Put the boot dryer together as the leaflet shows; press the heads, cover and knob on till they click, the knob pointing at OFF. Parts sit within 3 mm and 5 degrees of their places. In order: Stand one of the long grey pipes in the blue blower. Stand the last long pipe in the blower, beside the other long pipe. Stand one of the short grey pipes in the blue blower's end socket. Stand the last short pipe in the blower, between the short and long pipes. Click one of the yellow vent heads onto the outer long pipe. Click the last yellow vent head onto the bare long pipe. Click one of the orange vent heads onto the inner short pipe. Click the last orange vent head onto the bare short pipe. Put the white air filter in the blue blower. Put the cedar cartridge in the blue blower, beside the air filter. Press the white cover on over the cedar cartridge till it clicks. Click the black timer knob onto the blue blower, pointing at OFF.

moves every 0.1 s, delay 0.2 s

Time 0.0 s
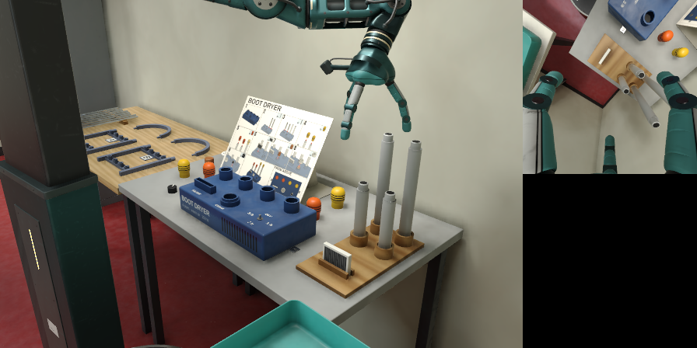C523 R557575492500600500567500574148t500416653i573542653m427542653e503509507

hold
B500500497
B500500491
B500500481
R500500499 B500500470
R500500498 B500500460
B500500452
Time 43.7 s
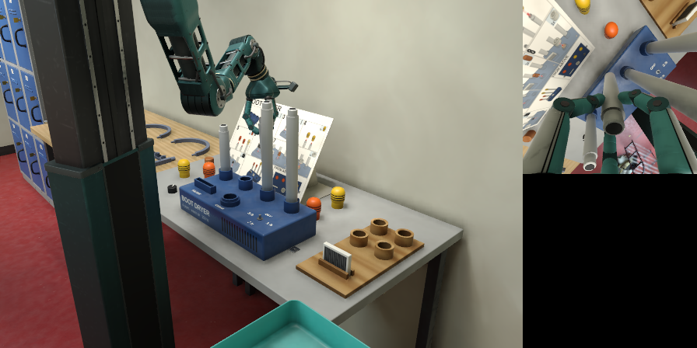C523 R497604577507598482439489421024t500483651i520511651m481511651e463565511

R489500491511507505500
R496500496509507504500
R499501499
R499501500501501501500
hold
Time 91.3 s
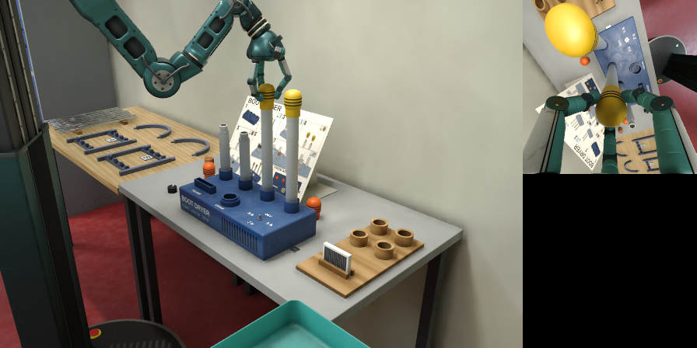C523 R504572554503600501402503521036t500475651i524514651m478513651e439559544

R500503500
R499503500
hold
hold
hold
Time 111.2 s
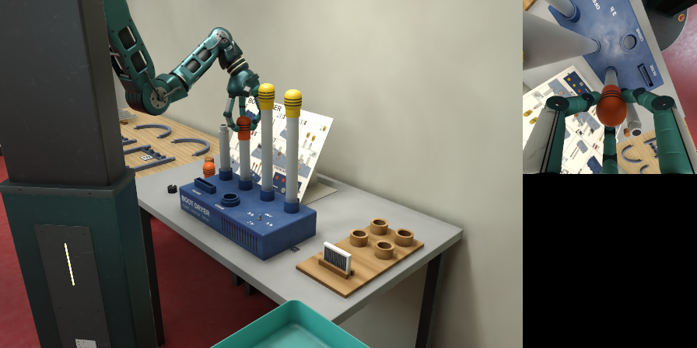C523 R488600573501600501407500537037t500475651i525514651m477513652e430568534

Rt500499500i501500500m499500500
Rt500499499i501501499m499501499
Rt500494500i504502500m495503500
Rt500485500i511506500m488507500
R500493500t500485501i512507501m488507500
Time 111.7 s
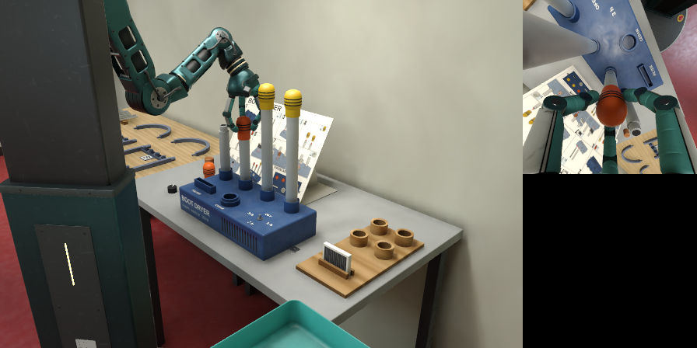C523 R488600573500600500407500537044t500471651i528516651m474515652e430568534

R500482500i507504501
R500474502500499500500i502501501
R499471504500497500500m499500500
R497475511500494500500
R493483520500490500500
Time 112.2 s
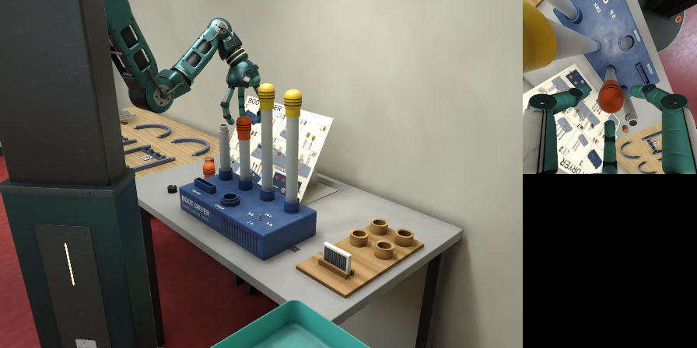C523 R488592573500600500407500536071t500457652i538522652m462522652e432567536

R487493531499485501500
R482502540499481501500
R477510546499478502500
R474516549499475501500
R473522549500473500500
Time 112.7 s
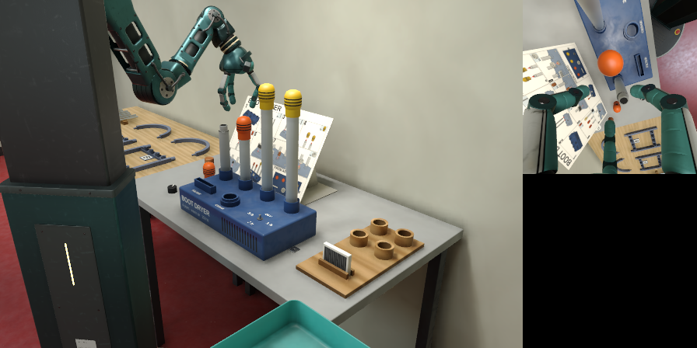C523 R480588591499600499400499507070t500457652i538522653m462522652e432563545

R473526548500473500500
R474530545501474500500
R474535542501475500500
R474539539501476500500
R475540537501476500500
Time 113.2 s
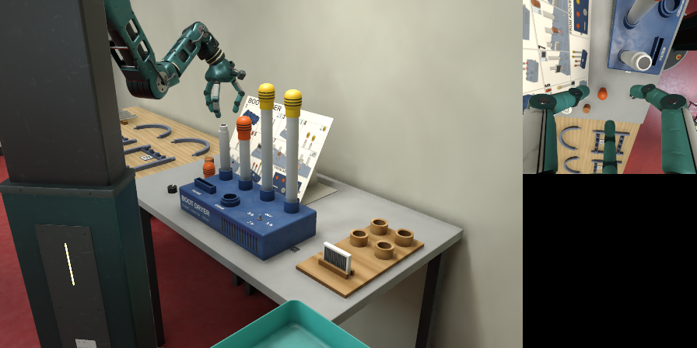C523 R466602616500600497409498459070t500457652i538522653m462522652e426562551

R477538533502479500500
R480535528503482501500
R484528521503486501500
R489520515502490500500
R493512509502494500500
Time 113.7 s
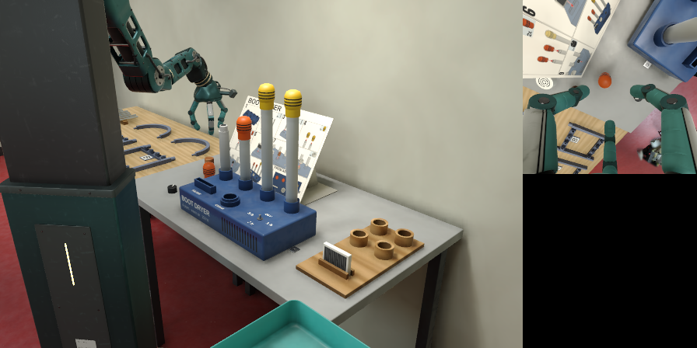C523 R454621632500600498429499429070t500457652i538522653m462522652e423559557

hold
hold
hold
hold
hold
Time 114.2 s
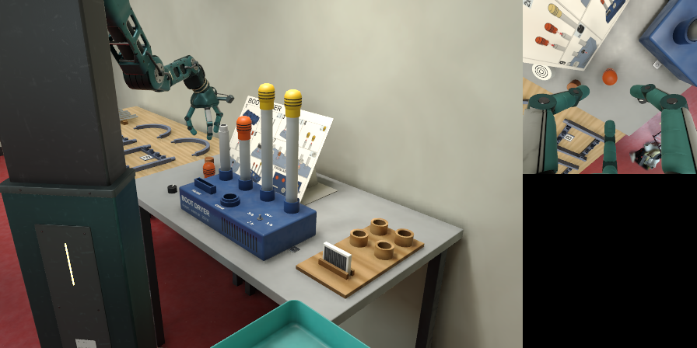C523 R452624634500600500433500426070t500457652i538522653m462522652e423558558

R500501500
R500505500e500504501
R500513500e500512501
R500520500e500519501
R500525500e501521501
R500525500e501520501
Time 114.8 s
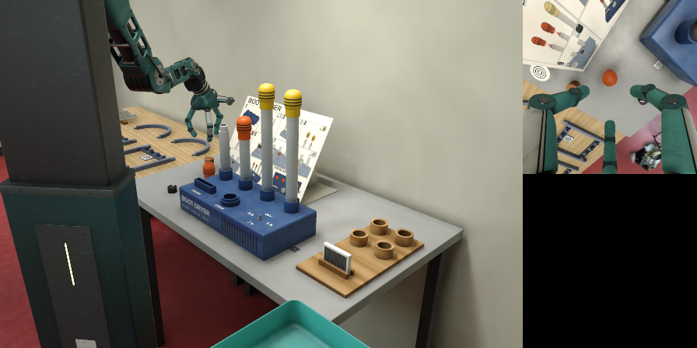C523 R452627634500600500433500426070t500457652i538522653m462522652e423560558

R500521500e501519501
R500518500e500519500
R500518500e500519500
R500519500e500519500
R500518500e500520500
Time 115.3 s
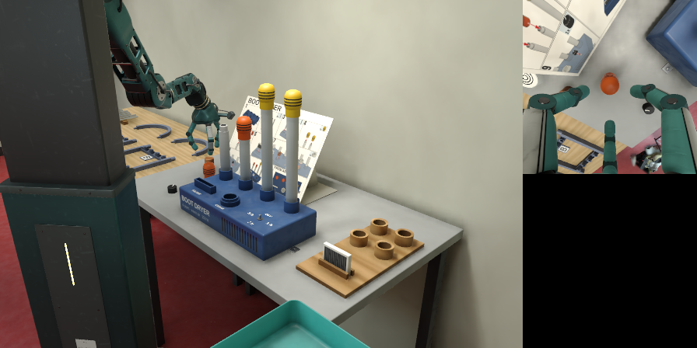C523 R452639634500600500433500426070t500457652i538522653m462522652e423571558

R500513500e500521499
R500506500e500514499
hold
hold
hold
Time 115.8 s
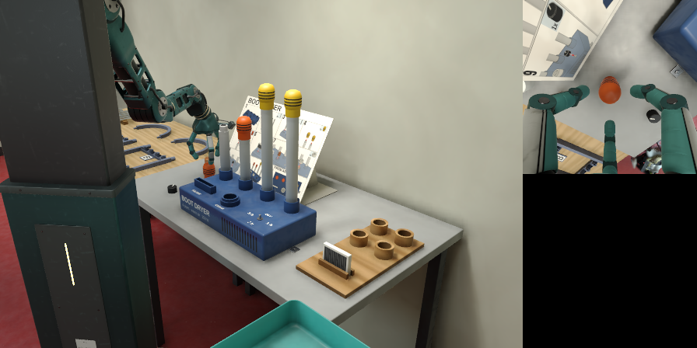C523 R452647634500600500433500426070t500457652i538522653m462522652e423581558

hold
R500510499t500502501i497499500m502499501
R500519499t500504501i496497500m504498501
R500523499t500505500i495497500m504498500
R500522500t500506500i495497500m505497500
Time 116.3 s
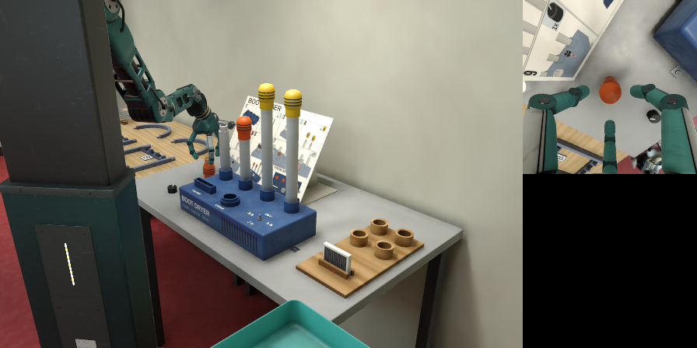C523 R452648634500600500433500426069t500457652i537521653m463522652e423581558

R500519500t500506500i495497500m505497500
R500514501t500506500i495497500
R500508500t500506500i495497500m505497500
Rt500506500i495497500m505497500
Rt500506500i495497500m505497500
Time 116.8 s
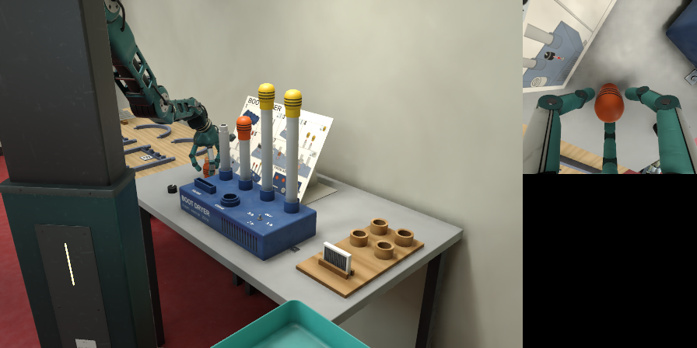C523 R452659634500600500433500426051t500467653i529517653m470517653e424578562

Rt500506500i495497500m505497500
Rt500501500i499500500m505497500
Rt500508497i490494496m510494496
Rt500523489i472484484m527484484
Rt500529485i465480477m533481478
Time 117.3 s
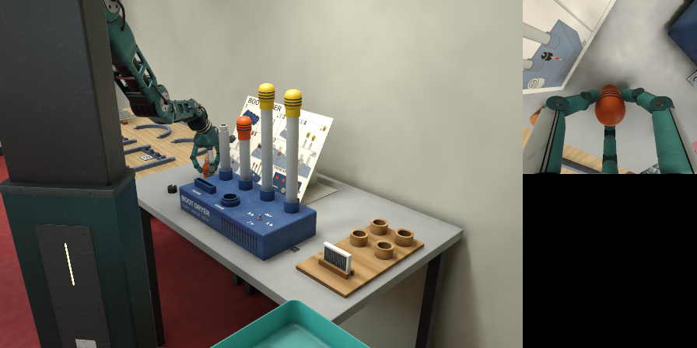C523 R452659634500600500433500426041t500472653i525514653m475514653e424578562

R500498500
R500489500
R501477500500501500500i467481479
R502465497499503500500
R504455494499505500500
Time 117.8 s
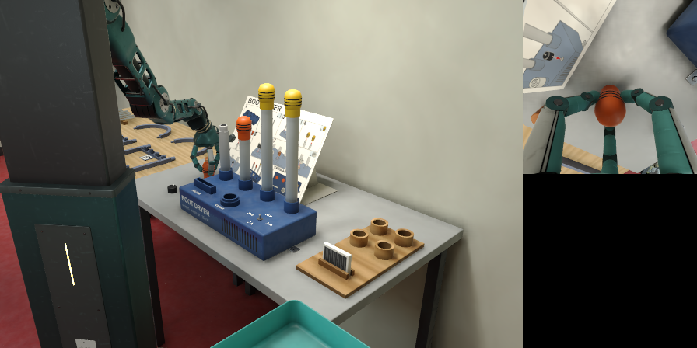C523 R453656634500600500433500426036t500474652i523513652m477514652e423580560

R507448488499506500500t500529485i465480477m534481478
R510445483499506500500t500532482i462478472m537479473
R512445479500506501500t500535479i459476467m541477468
R513445477500506501500t500536478i457475465m542476466
R514447474500506500500
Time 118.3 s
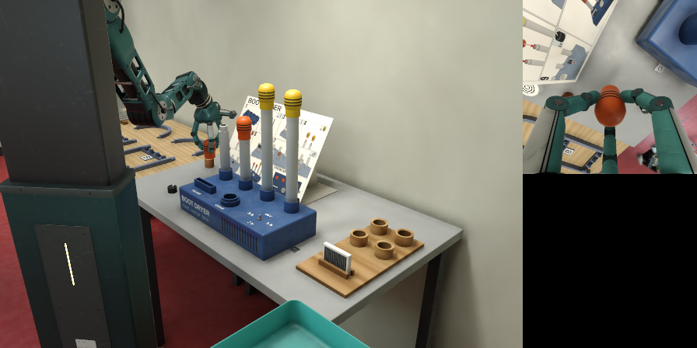C523 R456630628500600500426500433036t500475652i523513652m477513652e424583554

R514447473501506500500t500536478
R515449470502506500500
R516451468503506500500
R515458466502506500500
R515467465501507499500
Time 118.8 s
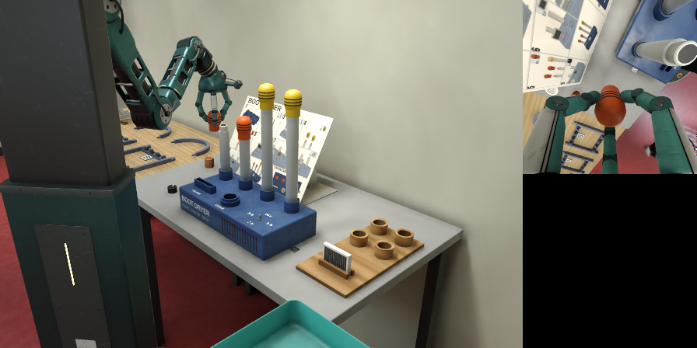C523 R463602614500600504419502441036t500475652i523513652m477513652e428583552

R514479465499507499500
R512490466497507500500
R509500473495505502500
R506505482495503502500
R504505491
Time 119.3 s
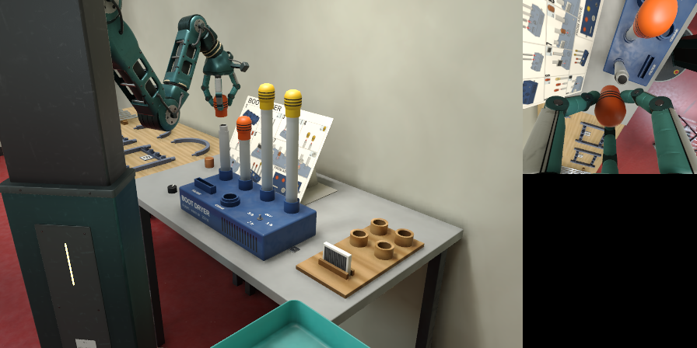C523 R470590597502600505413504450036t500475652i523513652m477513652e432584549

R502502497498501500500
hold
hold
hold
R500500500
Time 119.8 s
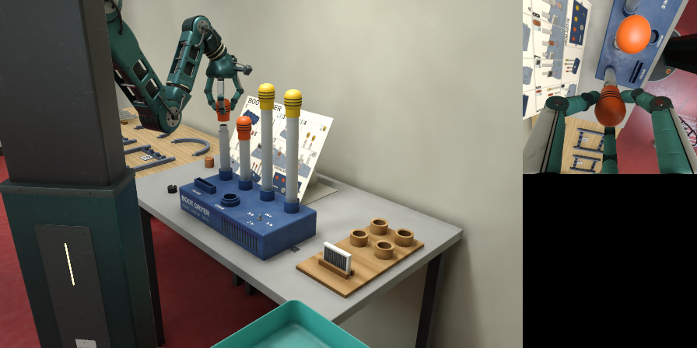C523 R471591592500600499412499453036t500475652i523513652m477513652e433584548

hold
R499503499
R498506499
R499508500
R500509500
R500510500501500500500
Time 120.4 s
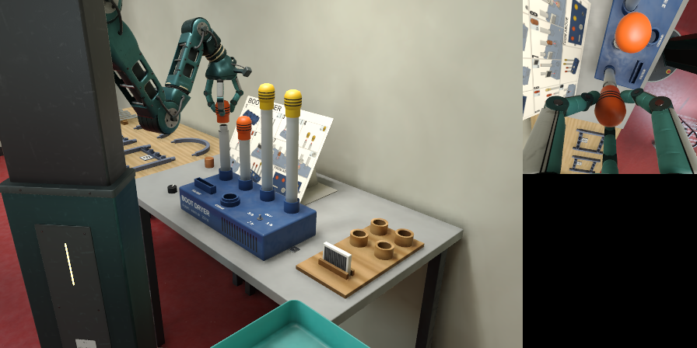C523 R471593592500600499412500453036t500475652i523513652m477513652e432585547

R500510500
R500511500
R500512500
R499514500
R499515500
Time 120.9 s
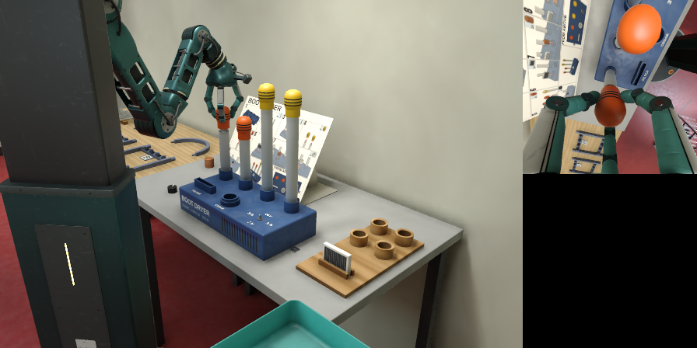C523 R471598591500600501412500453036t500475652i523513652m477513651e430587543

R499519500
R499522500
R499518500
hold
R500513500
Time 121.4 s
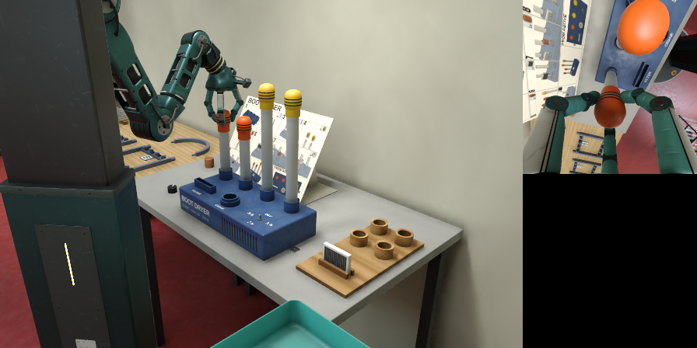C523 R471600591501600502412502453035t500475651i523513651m477513651e429588542

R500508500
R500505500
R499503500
R499502499
hold
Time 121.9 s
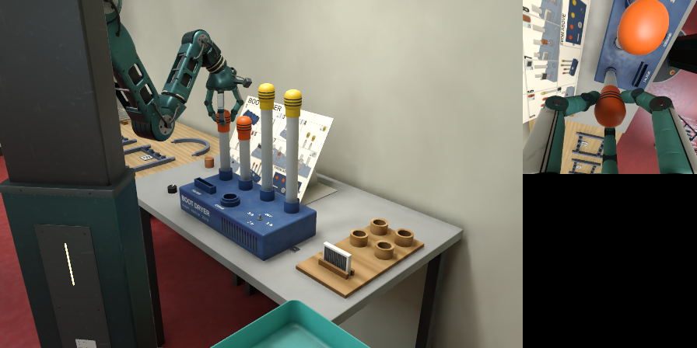C523 R471600592500600501412501453035t500475651i523513651m477513651e430588542

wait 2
R500502500t500520491i475486487m524486487
R500501500t500500499i499500500m501500500
Rt500499500i501500500m499500500
Rt500499500
Rt500499500i501500500m499500500
Rt500498500i501501500m499501500
Rt500491500i508504500m493504500
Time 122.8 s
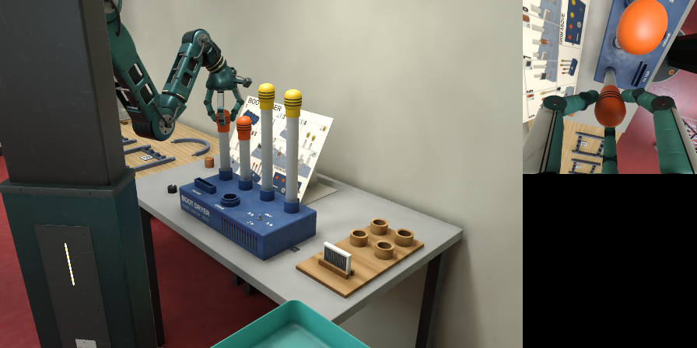C523 R471600591500600500412500453041t500472652i525514652m475515652e430587542

R500499500t500489500i510506500m490506500
R499489500t500492501i507504501m493504501
R499478500
R499474499501501498500
R498475497502502496500
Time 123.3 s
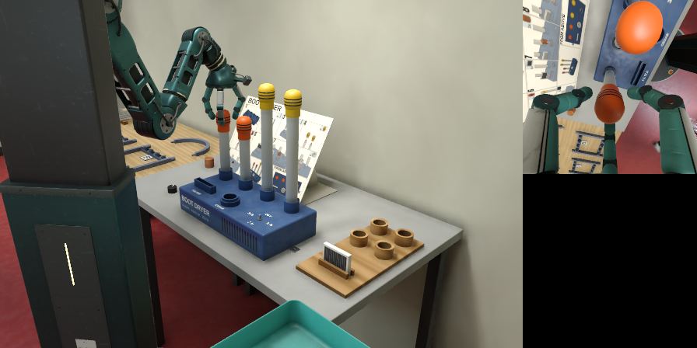C523 R471596591500600500412500453062t500461653i534520653m466520653e431586545

R495481489503504493500
R491488479504507492500
R488498467502509492500
R488505458499510494500
R493513451496512498500
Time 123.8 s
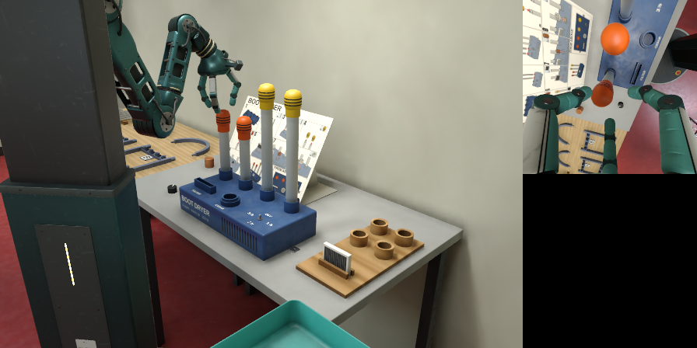C523 R468587583512599505408513462063t500461653i534520653m466520653e427588542

R500520447494515501500
R510525446494517503500
R519527448495518504500
R526527450497518505500
R530527452498517504500
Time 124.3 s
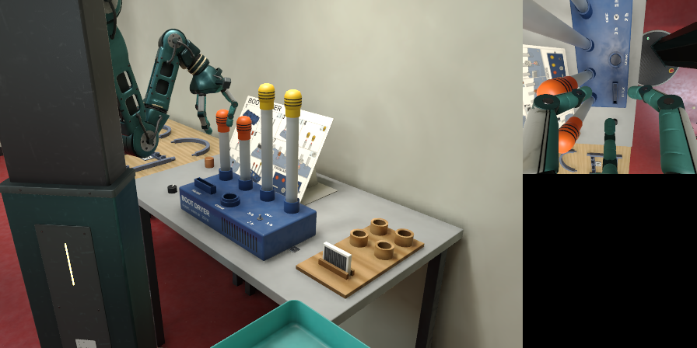C523 R470598555511599494401510488062t500461653i534520653m466520653e420594524

R534526455500516503500
R536526456501515502500
R538527457502513501500
R540527459503511500500
R542526461503510499500
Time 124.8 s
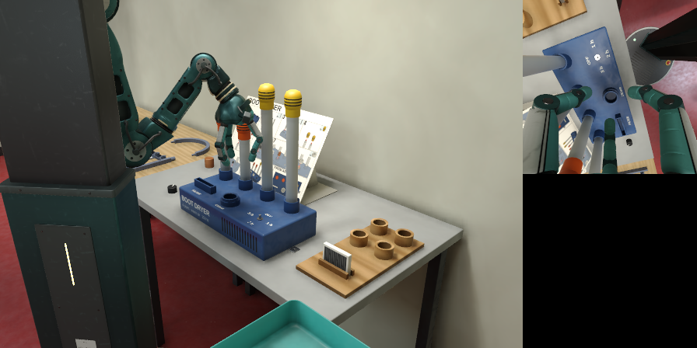C523 R487612530501600493402503517062t500461653i534520653m466520653e421595516

R543526462502508498500
R545526463502506498500
R546526464502505499500
R548526466501503499500
R549525468500501499500
